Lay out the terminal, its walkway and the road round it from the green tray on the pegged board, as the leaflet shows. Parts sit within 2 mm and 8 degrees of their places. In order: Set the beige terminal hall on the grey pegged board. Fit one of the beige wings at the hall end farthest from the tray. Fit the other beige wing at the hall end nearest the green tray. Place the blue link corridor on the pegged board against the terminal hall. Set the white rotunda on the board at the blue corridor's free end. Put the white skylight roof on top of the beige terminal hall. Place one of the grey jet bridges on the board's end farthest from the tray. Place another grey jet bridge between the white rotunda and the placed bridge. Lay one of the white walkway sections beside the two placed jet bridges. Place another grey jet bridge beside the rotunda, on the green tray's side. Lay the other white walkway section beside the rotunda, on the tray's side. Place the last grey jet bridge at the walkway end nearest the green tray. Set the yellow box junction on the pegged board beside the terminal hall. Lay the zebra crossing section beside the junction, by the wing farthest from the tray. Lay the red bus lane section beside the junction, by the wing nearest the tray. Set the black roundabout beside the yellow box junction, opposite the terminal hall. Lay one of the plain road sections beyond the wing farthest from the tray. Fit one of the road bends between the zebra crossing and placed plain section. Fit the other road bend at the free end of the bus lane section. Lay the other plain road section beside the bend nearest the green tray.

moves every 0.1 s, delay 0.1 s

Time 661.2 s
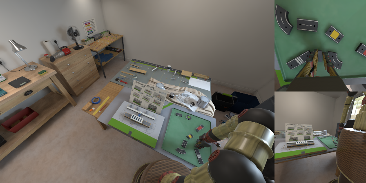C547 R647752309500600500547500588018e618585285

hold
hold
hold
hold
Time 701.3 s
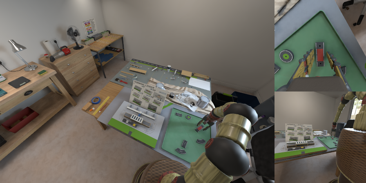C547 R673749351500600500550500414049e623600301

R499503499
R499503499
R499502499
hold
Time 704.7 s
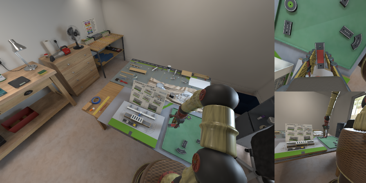C547 R596730349501600500499500400035e578569301

R444499498501510501500
R445498498500510502500
R445498498500511502500
R445499498500511501500
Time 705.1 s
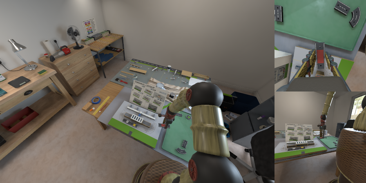C547 R572730348501600500484500401035e565567301

R445499497500510501500
R445499497500510501500
R445499497500510501500
R445499498500510502500
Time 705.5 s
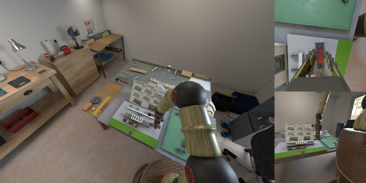C547 R549730348501600500469500405035e551566301

R446500498500509502500
R452505498500506501500
R460510499500503501500
R475518500
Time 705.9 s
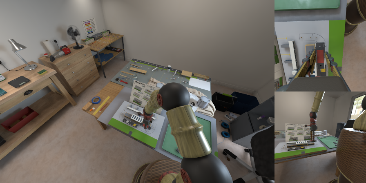C547 R526731347501600500457500410035e538568302

R489524499
R498524499
R501520500
R501511500
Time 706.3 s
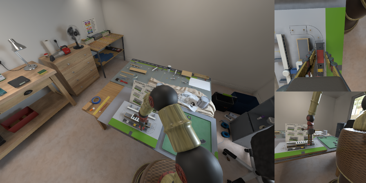C547 R519741347501600499456500410035e533575306

hold
hold
hold
hold
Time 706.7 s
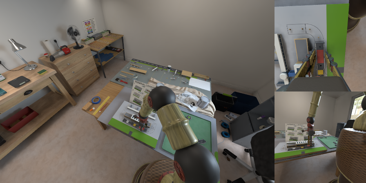C547 R519744347500600500456500410035e532578308

hold
hold
R502498499
R503498499
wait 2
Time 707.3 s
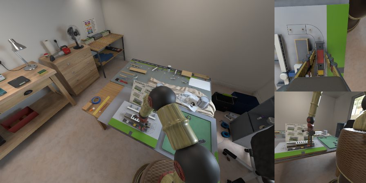C547 R520744347500600500456500410035e532578308

hold
R501499499
R501500500501501501500
hold
R501500500
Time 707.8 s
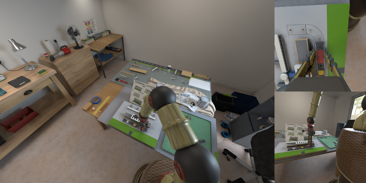C547 R520744347499600501456500410035e533578308

R501500499
R501501499
R501502499
R501502499
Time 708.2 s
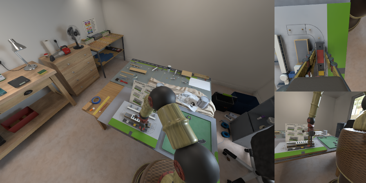C547 R520745347499600501456500410035e533578308

R501502499
R501502500
R501502500
R501502500
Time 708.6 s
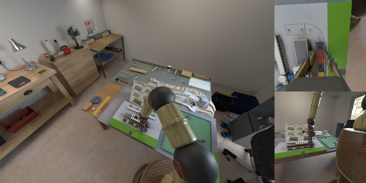C547 R520747347499600500456500410035e533580309

hold
R501498499500500500500
hold
hold
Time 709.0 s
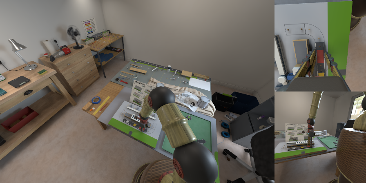C547 R520747347499600500456500410035e533580310

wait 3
R501499499500500500510
R501499499501500500506
hold
R501498500500500500500
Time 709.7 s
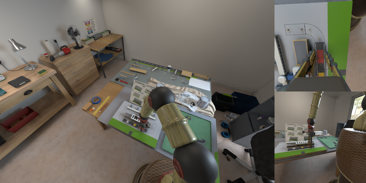C547 R520747347499600501456500410037e533580309

hold
R500499499
hold
hold
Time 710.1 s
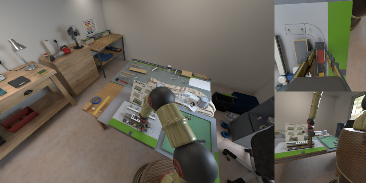C547 R520747347499600500456500410041e532580309

hold
R501498499
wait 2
R501485499
R501472499
R501465500
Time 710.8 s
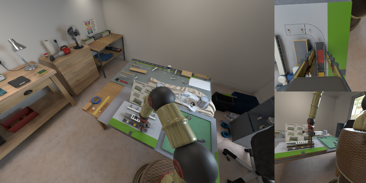C547 R520746347499600500456500410041e533579308

R505468499500500500528
R516474504500498500500
R530482508499495500500
R543490511499491500500
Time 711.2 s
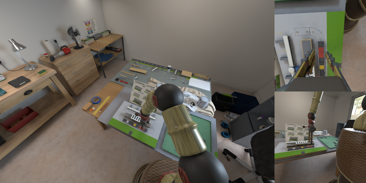C547 R523733348499600501457501410041e537569303

R551494512500487500500
R554497513500485499500
R554498513500484499500
R554499513500483499500
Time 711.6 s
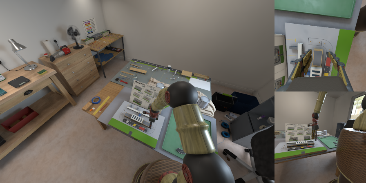C547 R543730353499600500473500404069e549568304

R554498513501483499500
R554498513501483499500
R554498513500484499500
R554499513500484499500
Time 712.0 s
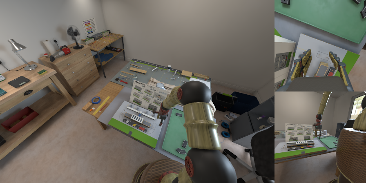C547 R565730359498600500497500400069e562570306

R554499514501483499500
R554499513501483499500
R554498513500483499500
R554498513500484498500
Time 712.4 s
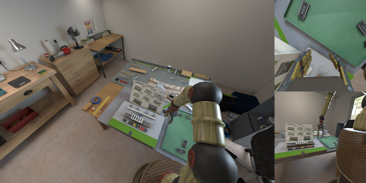C547 R588730365498600500522501402069e575573308

R554499514500484498500
R553499513501483499500
R554498514501483499500
R553498513500484499500
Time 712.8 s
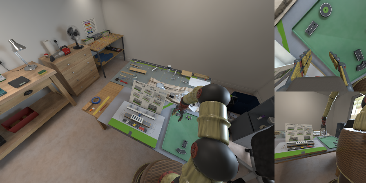C547 R611730371499600500545500411069e587578310

R553498513500484499500
R553499513501484499500
R552501513501484499500
R549508513501484499500
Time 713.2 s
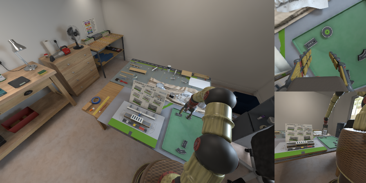C547 R633731376499600500565500424069e598586311

R543517511501486499500
R531527507501490499500
R518531504500494498500
R507527502
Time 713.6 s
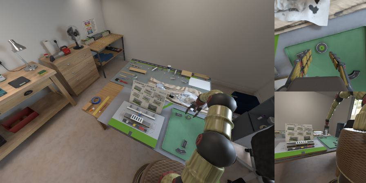C547 R652738381498600500579501439069e608599314

R501516501501499499500
R498507500
hold
hold
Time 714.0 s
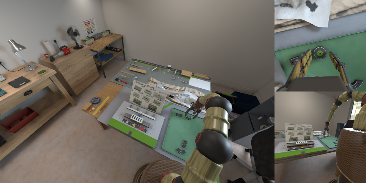C547 R654747382499600500581500441069e611606316

hold
R499498499
hold
R497497499
hold
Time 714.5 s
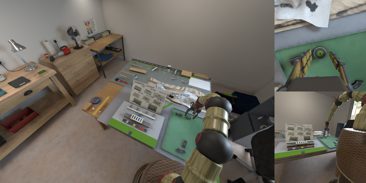C547 R654747382499600500581500441069e611606316

hold
hold
R499503498
R499507498
R499508498
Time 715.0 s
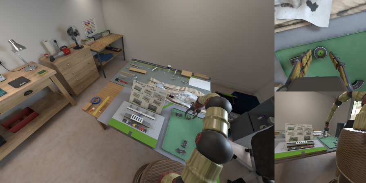C547 R653747382500600500581500441069e610606316

R499505499
R499504499
R499503499
R499501499
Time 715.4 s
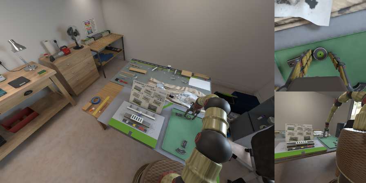C547 R653751381499600500581500441069e611609317

hold
R499498499500500499477
hold
hold
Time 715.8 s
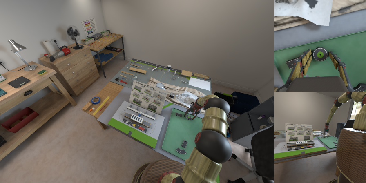C547 R653752381500600500581500441069e611609317

R499498499
hold
hold
hold
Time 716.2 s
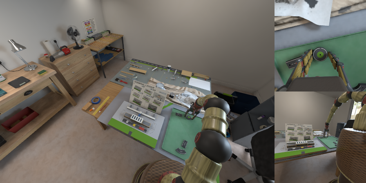C547 R653752381500600500581500441059e611609317

hold
hold
hold
hold
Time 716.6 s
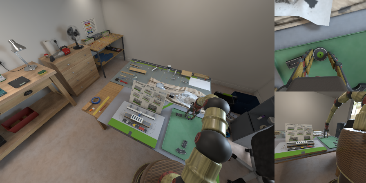C547 R653752381500600500581500441056e611609317

hold
R498484499
R496469498
R490455497
R479454493
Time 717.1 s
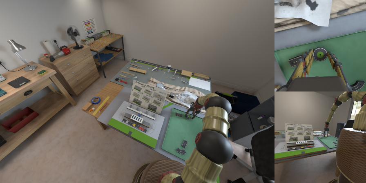C547 R653746381501600500581500441056e609604315

R466462490500499501500
R455475487499498501500
R448488485
R445495485499498500500
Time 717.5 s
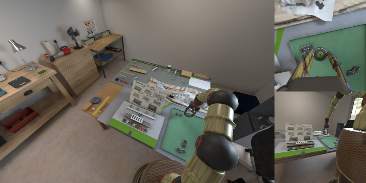C547 R640731378500600501582500442056e601588312

R444499484
R445498484500498501500
R445498484500498501500
R444498484500498501500
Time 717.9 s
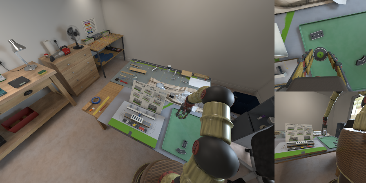C547 R617730372501600500583499444056e589579309

R444499486
R444499486500498501500
R445499487
R445498487500498501500
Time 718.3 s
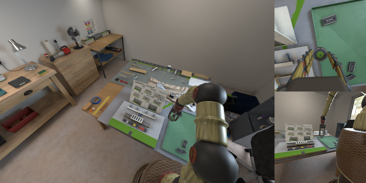C547 R594730366501600501584500446056e577574308

R445498488
R445499488500498501500
R445499489500498501500
R445498489500498501500
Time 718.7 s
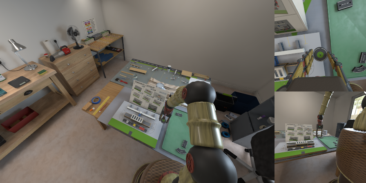C547 R570730361501600501586499449056e564570306

R445498489500498501500
R445499488500498502500
R445499488
R445498490500498501500
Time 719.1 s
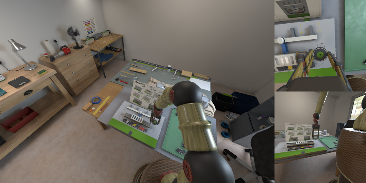C547 R547730357501600501587499451056e550569305

R445498490
R445498490500498501500
R445498490500498502500
R445499490
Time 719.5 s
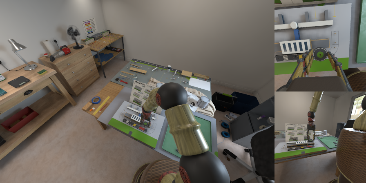C547 R524730352501600501588499453056e537568302

R446504490500499502500
R450510490500498501500
R461520492
R473527495
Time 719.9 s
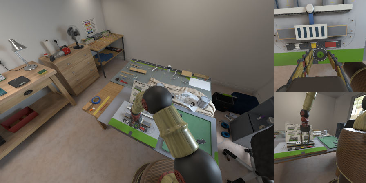C547 R501732348501600501590500455056e524571301

R487526497
R496518499
R500508500
hold
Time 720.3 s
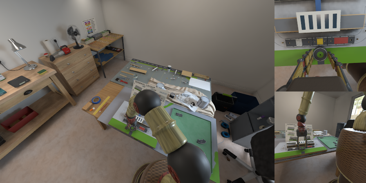C547 R494743347500600500590500456056e518579304

hold
hold
hold
R501499499
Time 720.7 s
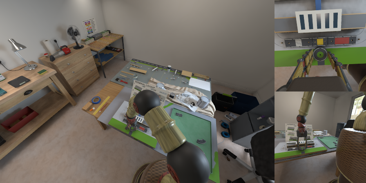C547 R493744347500600501590500456056e517580305

R502499499
hold
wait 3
R501499499
R501500499499500500500
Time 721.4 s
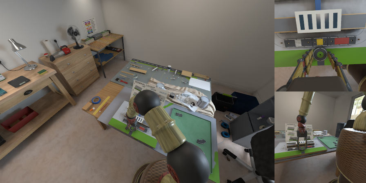C547 R494744347500600501590500456056e517580305

hold
R501500499
R501501499
R501502499
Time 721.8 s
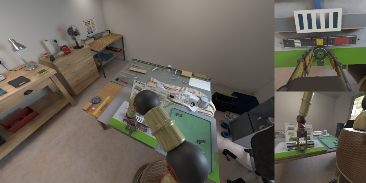C547 R494745347500600500590500456056e517581305

R500501499
R500501499
R501502499
R501502499
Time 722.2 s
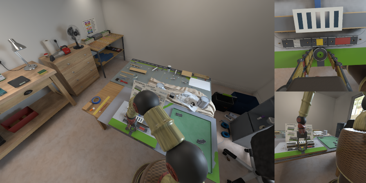C547 R494746347500600500590500456056e517582306

R501502499
R501501499
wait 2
R501500499500500500510
R501500499500500500509
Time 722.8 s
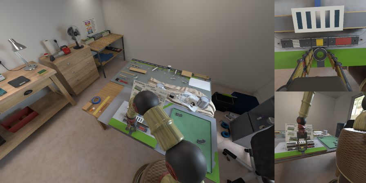C547 R494747347500600500590500456056e516583307

hold
hold
hold
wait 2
R501498499
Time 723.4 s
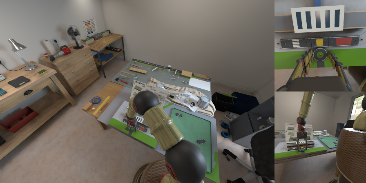C547 R494748347500600500590500456062e516583307

hold
hold
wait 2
R501485499
R504472498500500500484
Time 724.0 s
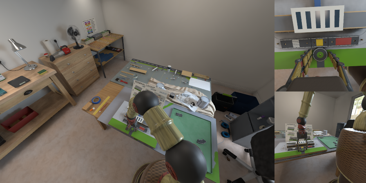C547 R494748347500600500590500456065e516583306

R512463497
R523464493500501500500
R536471491
R546482489500502500500
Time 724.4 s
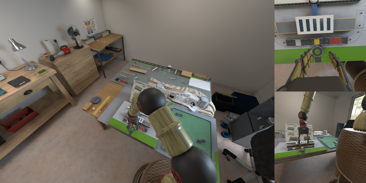C547 R499735346500600500589500455065e522572301

R551492488
R552497487500502499500
R553499486499503499500
R553499486500503499500
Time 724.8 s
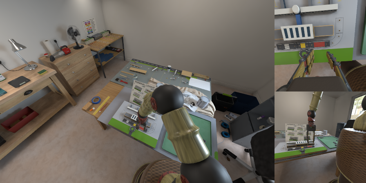C547 R519730341499600500588501453049e534566297

R553499486500502499500
R553499486500502499500
R553499487500502499500
R554500487500502499500
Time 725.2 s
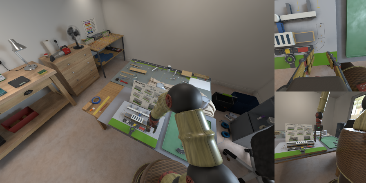C547 R541730336499600500587501450049e547563296

R554500486500502499500
R553499486500503499500
R553499487
R553499487499502498500
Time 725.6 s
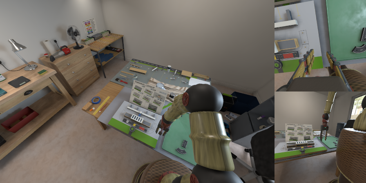C547 R563730330498600501585502447049e561562294

R553499487499502498500
R554499487500502499500
R554499487500503499500
R554499487
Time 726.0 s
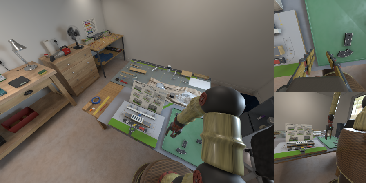C547 R585730325499600500583501445049e575562291

R553500487500502498500
R552502487500502498500
R549509488499502499500
R544518489499502499500
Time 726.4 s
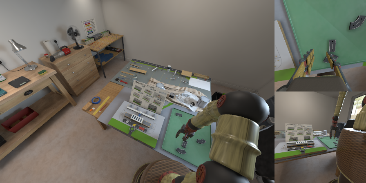C547 R607731320499600501581501442049e588564287

R532528492
R519531495500501498500
R508526497
R503517499
